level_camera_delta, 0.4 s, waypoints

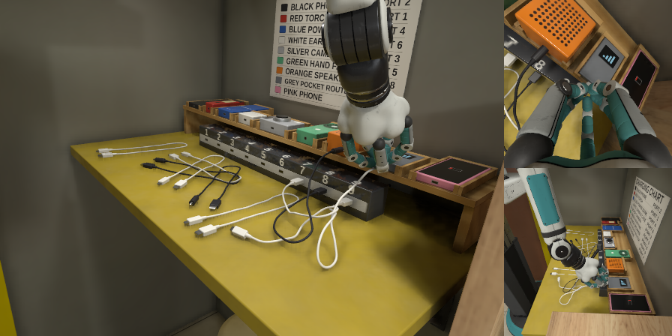R 233 175 579, 42 77 48, 52 23 -82, 10, tips 0 -13 146, 11 -3 145, 7 10 146, -9 11 146, -15 -6 147. Base. Camera 300, 2 34 94, 100 -5 0

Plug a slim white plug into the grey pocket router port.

R493493493499500498510t500493500i507497501m505505500r499504500l496500499 B500500500
